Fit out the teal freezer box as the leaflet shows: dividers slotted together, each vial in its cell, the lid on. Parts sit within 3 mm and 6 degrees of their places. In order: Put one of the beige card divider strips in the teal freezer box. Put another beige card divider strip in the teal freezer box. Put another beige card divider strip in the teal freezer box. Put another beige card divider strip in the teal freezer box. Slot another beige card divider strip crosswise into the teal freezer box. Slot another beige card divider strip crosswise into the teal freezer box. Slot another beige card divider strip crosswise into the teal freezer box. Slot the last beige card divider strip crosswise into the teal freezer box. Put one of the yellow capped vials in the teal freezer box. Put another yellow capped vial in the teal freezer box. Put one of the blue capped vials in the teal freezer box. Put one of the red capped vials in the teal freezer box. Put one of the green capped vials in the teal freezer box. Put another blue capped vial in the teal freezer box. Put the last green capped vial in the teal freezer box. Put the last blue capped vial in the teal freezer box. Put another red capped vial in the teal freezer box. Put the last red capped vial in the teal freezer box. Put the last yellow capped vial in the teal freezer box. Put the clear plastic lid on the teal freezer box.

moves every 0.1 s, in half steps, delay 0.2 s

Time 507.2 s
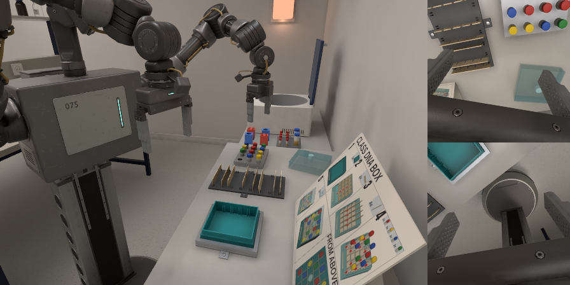C523 R471556387500600500436500423110e403467381 L539573484500600500564500577110e503488534

hold
R500496500 L500496500
R500488500e500488500 L500488500e500488500
R498478501e500476500 L500476500e500476500
R498466501e502464499 L499466498e502464499
R498458501e500458500 L497458499e500458500
R500446500e496452502 L498446501e497452499
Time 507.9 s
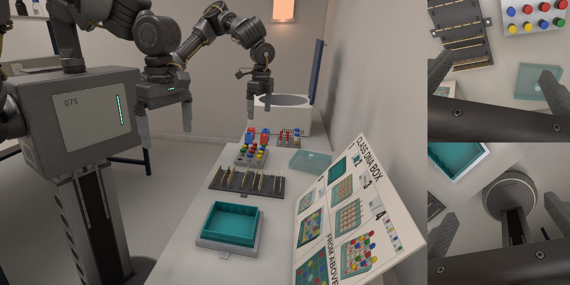C523 R471553388500600500436500423110e403465381 L539570484500600500564500577110e503486534

R499446498e496454502 L498444501e496452500
R499450498e498456501 L500450500e497454499
R500456500e500456500 L500456500e500456500
R500458500e500456500 L500458500e502456499
R500456500e500456500 L500458500e500456500
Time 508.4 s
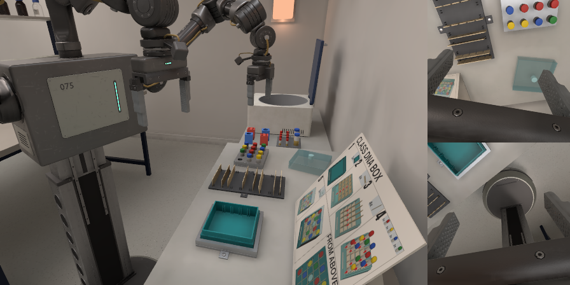C523 R471540387500600500436500423110e403454381 L539557484500600500564500577110e503474533

R500454500e500456500 L500456500e500456500
R500458500e500456500 L497456499e500458500
R498458501e500456500 L497456499e500458500
R498456501e500456500 L500456500e500456500
R500454500e500456500 L500456500e500456500
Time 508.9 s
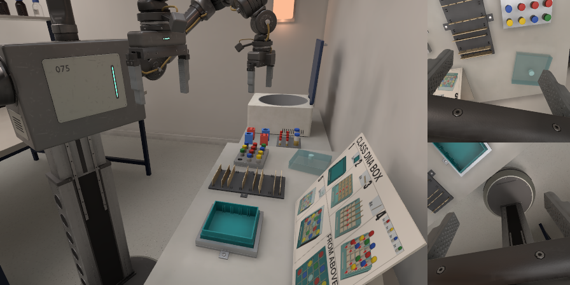C523 R471529388500600500436500423110e403442381 L539546484500600500564500577110e503463533

R500456500e500456500 L500456500e500456500
R499458498e500456500 L500456500e500456500
R499456498e500456500 L500456500e500456500
R500458500e500456500 L500458500e500458500
R500458500e500458500 L500458500e500458500
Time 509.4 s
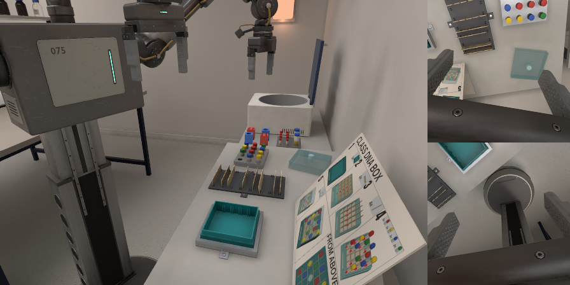C523 R471517387500600500436500423110e403431381 L539534484500600500564500577110e503451533

R500460500e500458500 L500460500e500458500
R500464500e503460497 L499464498e503460501
R498474501e505464496 L497474499e505468502
R497486499e503480497 L498486501
hold
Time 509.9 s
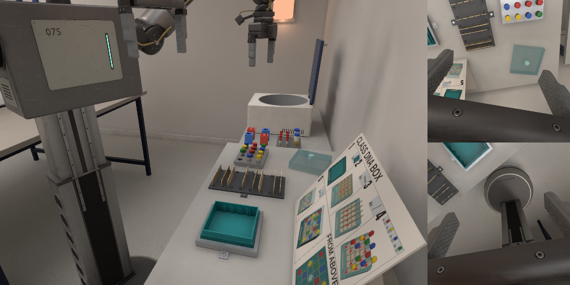C523 R472507388500600500436500423110e403420381 L539524484500600500564500577110e503440533

R500500500
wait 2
L499498498
hold
L501500502
L502502510500504500500
L502504521499506498500
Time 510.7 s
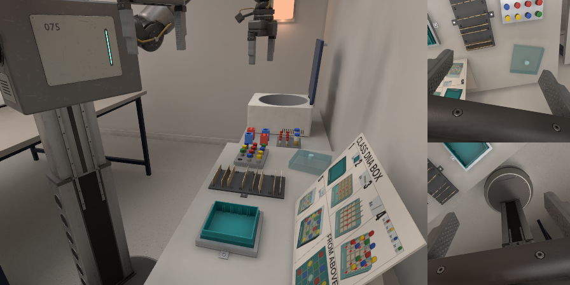C523 R471506388500600500436500423110e403418381 L539523484500600500564500577110e503438534

L504506531497510499500
L504510542497514499500e489512535
L504516550497518499500e486514543
L502522556497522497500e484520550
L501530558495526498500e485530556
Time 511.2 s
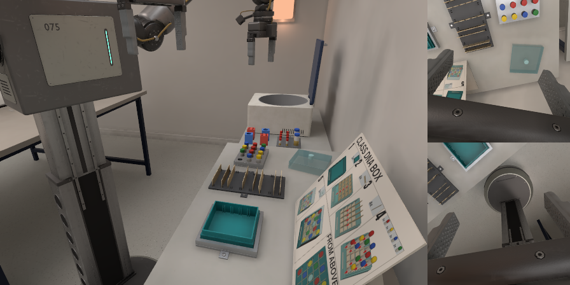C523 R471506387500600500436500423110e403418381 L540525491501600498571501571110e501441541

L494538559493530499500e484538559
L491548560494534500500e482546562
L486556556494540500500e486554560
L479566548491546499500e486562560
L474576537489552500500e489570557
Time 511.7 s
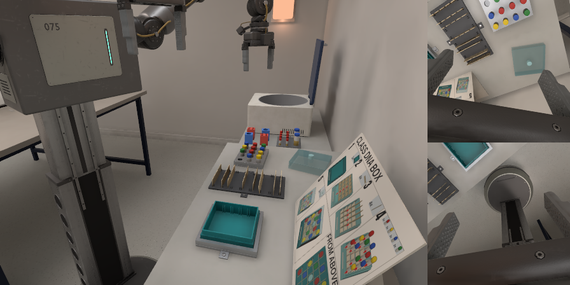C523 R471506387500600500436500423110e403418381 L539533505501600493585503553110e498449554

L467584525489558500500e495580550
L463588509488562498500e500586541
L458594492487570499500e507592532
L452596474484576498500e513596521
L450592458483582496500e519594509
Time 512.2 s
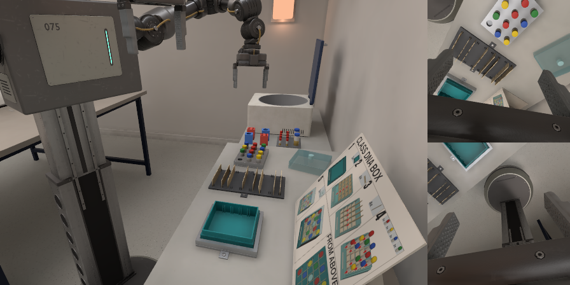C523 R471506388500600500436500423110e403417381 L532553513495599484600506508110e496468568

L447588442480588493500e526596495
L445582432481592491500e534592483
L446572423479596487500
L445562421479600487500e544576460
L447552420480602483500e547564448
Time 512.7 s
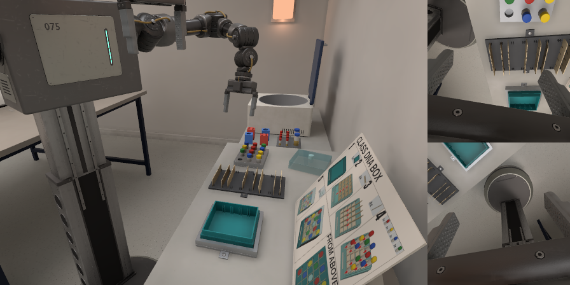C523 R471506388500600500436500423110e403418381 L518579500483596476572495431110e503497567

L451542421481604480500e552546437
L456534427483602479500e550536433
L461526434483602479500e549524430
L465520443484602478500e547512426
L474514453487598475500e544498425
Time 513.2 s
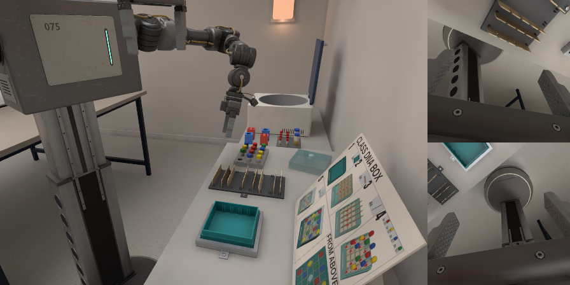C523 R471506388500600500436500423110e403418381 L507590481477595477497476403110e513508554

L482508462490596476500e541490426
L488504470494592476500e538482430
L496500480497584477500e531476430
L503498486498578479500e526468437
L510496492500570480500e521470446
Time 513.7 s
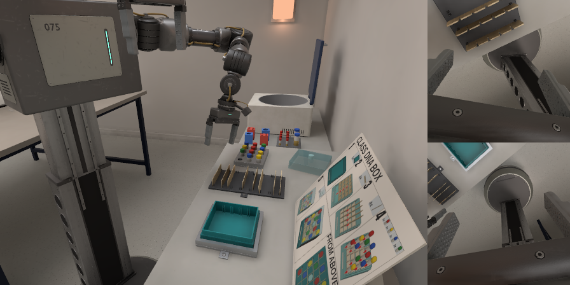C523 R471506388500600500436500423110e403418381 L501594470481597487420477445110e525508535

L511494495503562481500e518470449
L513494499504556483500e514470457
L513492501503548486500e508468462
L514492503504538490500e507472471
L512492502505530491500e506476474
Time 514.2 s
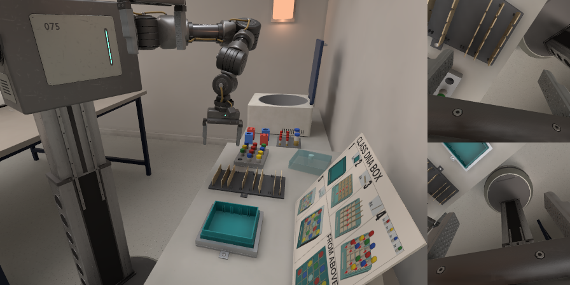C523 R471506388500600500436500423110e403417381 L503593468493600496400493502110e530500521

Re499502503 L510494502504522494500e503484481
L505498502502512495500e502492488
L503500501501504497500
hold
hold
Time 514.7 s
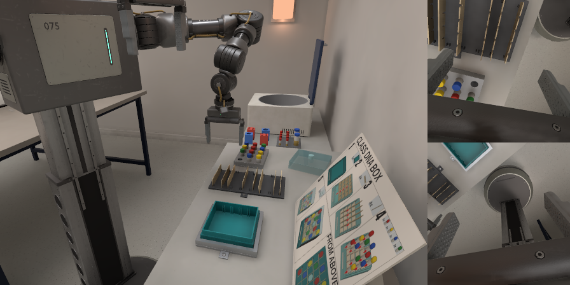C523 R471507387500600500436500423110e403418381 L506592468500600500404500526110e531495516

hold
R478518488500502500500 L484524494500500500460
R451536477 L470552486498500501460
R424558463500504500500e468496433 L459582480498500501460
R407568454500506500500e466508404 L458596478500500500460
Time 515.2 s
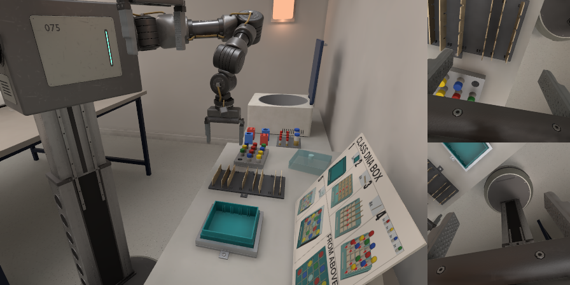C523 R470507387500600500436500424110e402418380 L505593468500600500404500527110e531496514

R396578448500506500500e462520390 L470588486500500500460
R396578448500506500500e462534390 L486562493500500500460
R397576452500506500500e464546387 L496530500500500500460
R402572459500506500500e466550397 L497512503500500500470
R423558465e471546421
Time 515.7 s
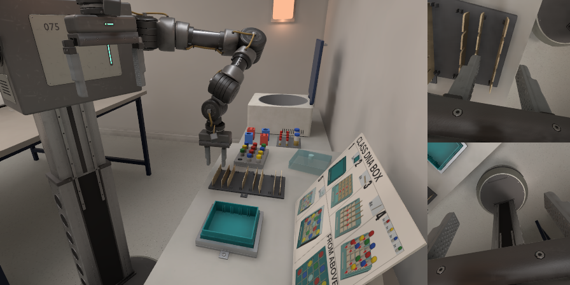C523 R447525375500600500432500427110e393421357 L498613464500600500404500527040e531511504

R446538475501502502500e480538443
R474518489e491522469 L502498499
R492506497e500508489
Re503502501
hold
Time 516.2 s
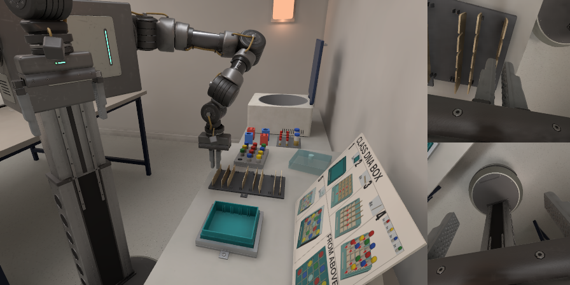C523 R430538368500600501430501429110e387431338 L497615464500600500404500527010e531512504

hold
L501508508
L503518516
L503528516
L502532510
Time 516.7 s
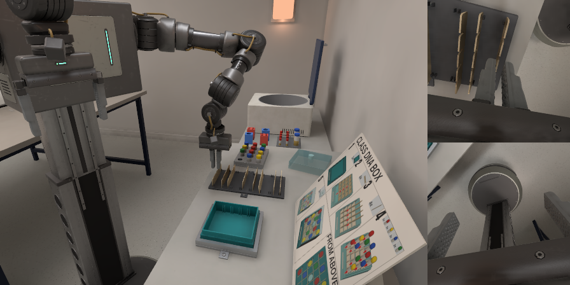C523 R430538368500600500430500429110e387431338 L497615465500600500404500527010e531513505

L502530504
L500524500
L499514498
hold
hold
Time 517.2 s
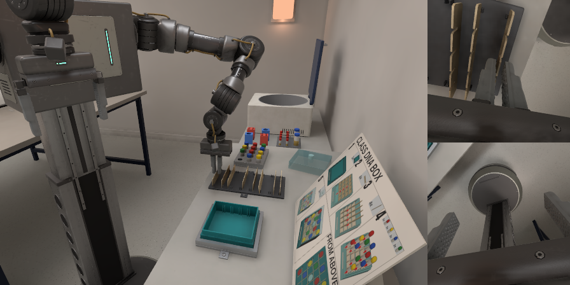C523 R430538368500600500430500429110e387431338 L498622467500600500404500527010e530518507

L501498502500502500490
hold
L500500500
hold
hold
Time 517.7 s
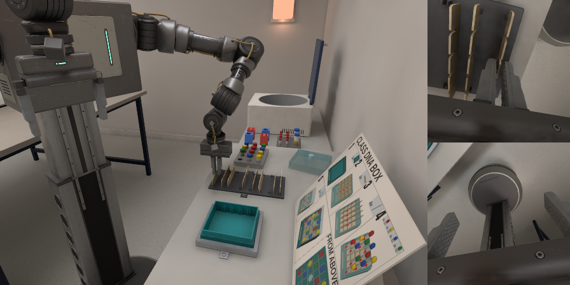C523 R430538368500600500430500429110e387431338 L498623467500600500404500528001e530518507

hold
L498468501
L499438498e509456501
L499424487e511444491
L498436470e512452471
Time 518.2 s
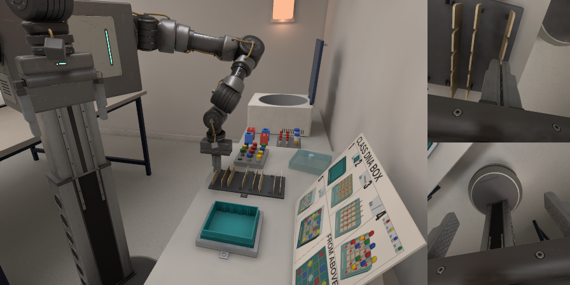C523 R430538368500600500430500429110e387431338 L498617467500600500404500528001e531514507

L499462426500500500500e508472425
L501490384e501492384
L502504360e492502367
L502508354e482504369
L501506357e474502376
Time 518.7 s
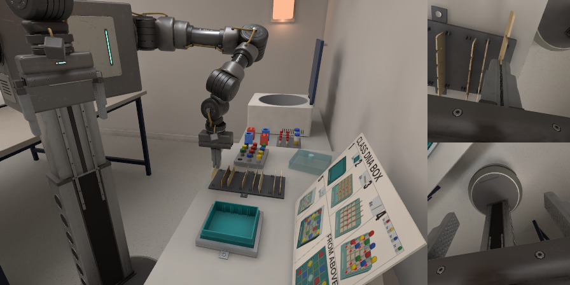C523 R430537368500600500430500429110e387431338 L498609450500600500404500528001e532508494

L499506357
L499504359
L499504364
L501504393
L501504426
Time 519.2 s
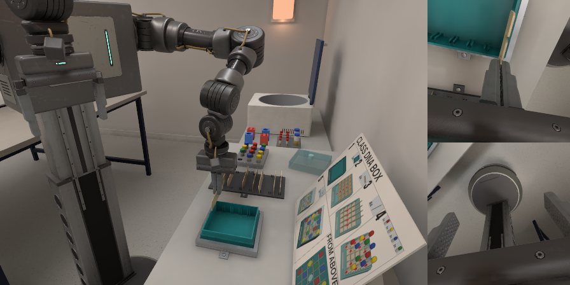C523 R430537368500600500430500429110e387432338 L498610413499600500404499527001e524509461

L502502464
L502500490
hold
hold
L500500500
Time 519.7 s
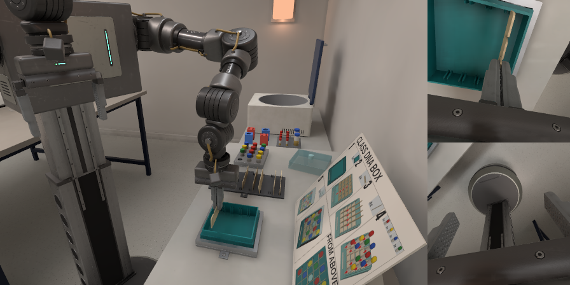C523 R430538368500600500430500429110e387432338 L499611399500600500404500528001e517510448

L500506500
L501518502
L502528504
L501534502
L500538500
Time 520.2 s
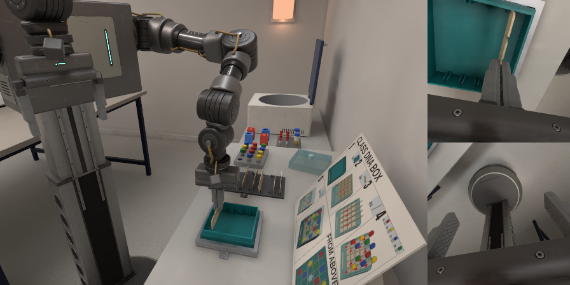C523 R430538368500600501430500429110e387432338 L499613400500600500404500528001e517511448

L498540501
L498532501
hold
hold
L500502500
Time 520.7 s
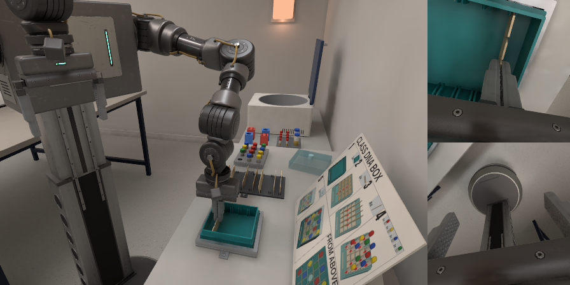C523 R430538368500600500430500429110e387432338 L499622400500600500404500527001e515518447

hold
L500502500500500500510
R500500500 L500502500500500500509
hold
hold
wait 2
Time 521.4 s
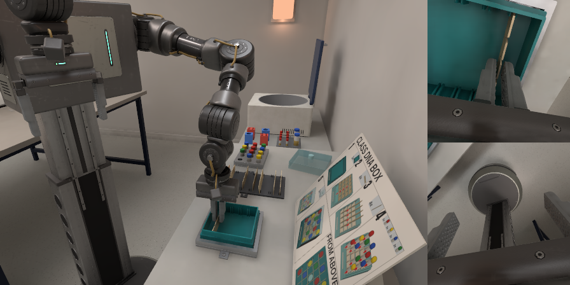C523 R430538368500600500430500429110e387432338 L499622400500600500404500528010e515518447

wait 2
L500474500
L502452504
L503448518
L503462542
L509482579
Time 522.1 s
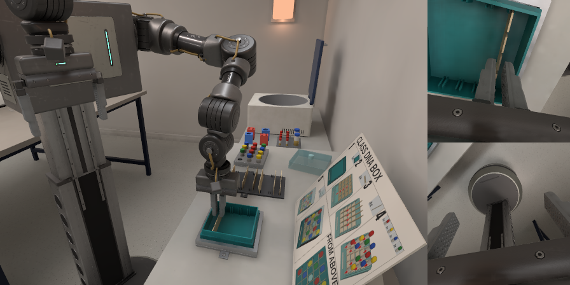C523 R430538368500600501430500429110e387432338 L499615401500600500404500528010e518513449

L514496611
L516506630e544496605
L514506631e539490609
L514506631
L513504629
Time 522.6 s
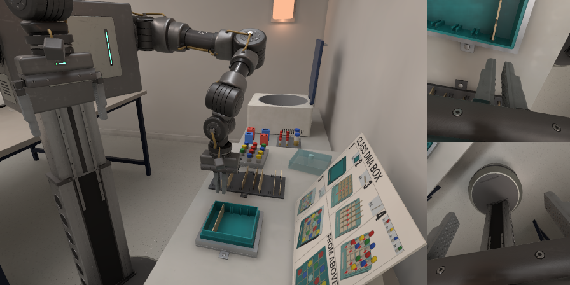C523 R430537368500600501430500429110e387431338 L502613425500600500404500528010e526511466

L512504627
L513504618
L510506596
L507504562
L503502529
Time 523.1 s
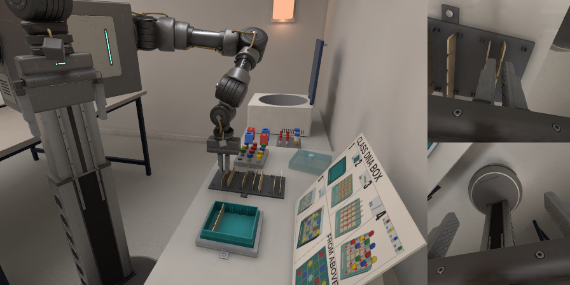C523 R430538368500600501430500429110e387431338 L505614457500600500404500527010e532510497

L500498506
hold
hold
hold
L505516511
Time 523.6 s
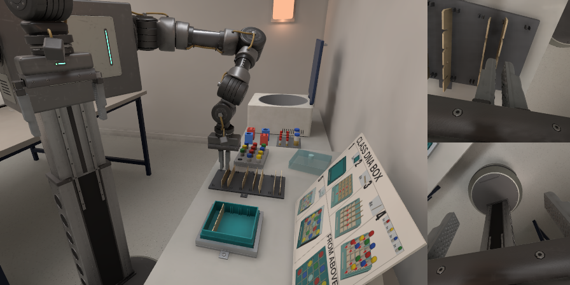C523 R430538368500600501430500429110e387431338 L505615462500600500404500528010e532510506

L508534518
L504542516
L500538506
L498524501
hold
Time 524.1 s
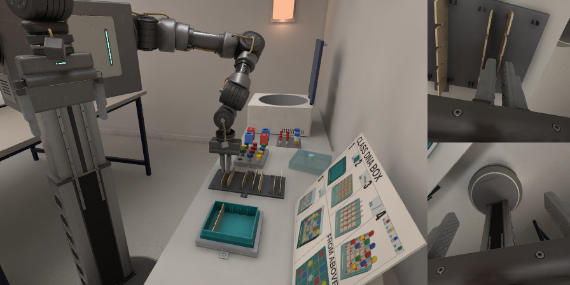C523 R430538368500600500430500429110e387431338 L506621465500600500404500528010e531513508

hold
L500500500500498500490
hold
L500500500500500500500
hold
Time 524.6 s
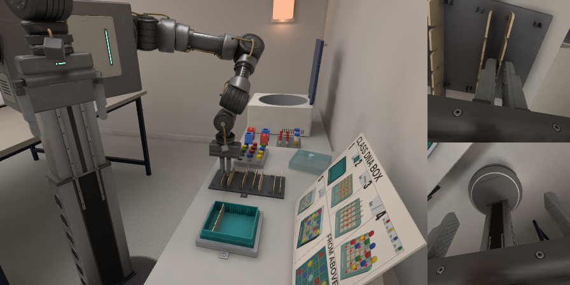C523 R430538368500600500430500429110e387431338 L506623465500600500404500527010e530516508

hold
hold
hold
hold
hold
hold
